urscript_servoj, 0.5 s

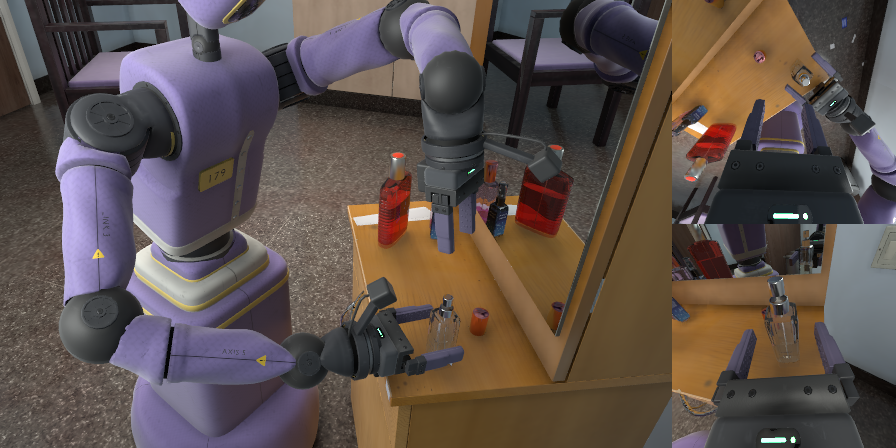R joints 69 39 -80 86 19 14 -140, 509 -1 659, 53 85 -8, 85 -53 0, 68. L joints 135 15 -112 73 112 -79 53, 497 39 787, 17 0 -99, 0 -100 0, 42. Torso joints 90. Camera 703 -438 1134, -53 64 -56, 77 63 -1
servoj([1.2091, 0.6804, -1.3888, 1.5054, 0.3377, 0.2527, -2.4405]) # right
rq_move(1) # right
servoj([2.3540, 0.2575, -1.9495, 1.2760, 1.9484, -1.3868, 0.9265]) # left
rq_move(96) # left
set_torso([0.090])

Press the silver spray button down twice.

servoj([1.2201, 0.9595, -1.4082, 1.7625, 0.4180, 0.2714, -2.4659]) # right
servoj([2.3959, 0.3011, -1.9701, 1.3305, 1.9722, -1.3876, 0.9304]) # left
rq_move(0) # left
set_torso([0.091])
